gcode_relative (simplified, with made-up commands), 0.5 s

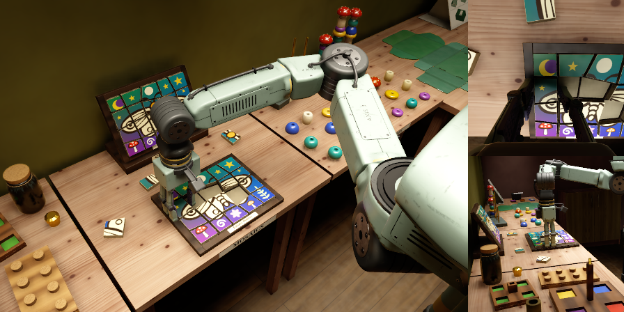R 636 119 721, 0 0 -100, -5 -100 0, 45. Base. Camera 151 433 1418, 52 -51 -69, -68 -73 3

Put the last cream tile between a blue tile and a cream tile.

G91 G1 X5.0 Y10.0 Z16.8 A0.0 B0.0 C-2.8 S54.0
